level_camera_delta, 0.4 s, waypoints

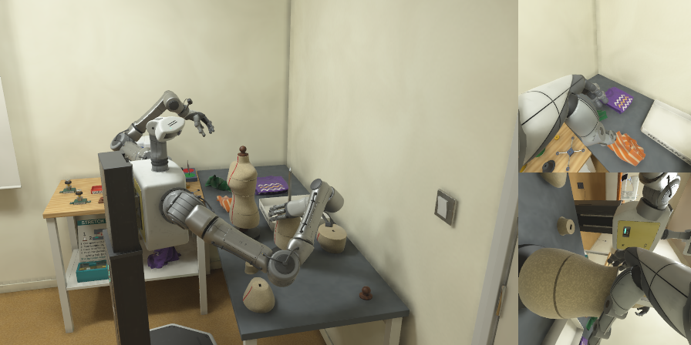R 125 789 1662, -20 57 79, -97 -3 -23, 104, tips 6 -30 124, 25 128 125, 7 128 125, -11 126 123. L -260 580 2217, 52 82 -21, -37 -1 -93, 59, tips 12 -13 134, 25 -89 136, 7 -88 135, -11 -43 71. Base. Camera 985, 0 34 94, 100 0 0

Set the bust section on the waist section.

R501496493t500499500i500504497m500504497r500506496 L500500500500500500501t500500500i500500500m500500500r500500500 B500500500
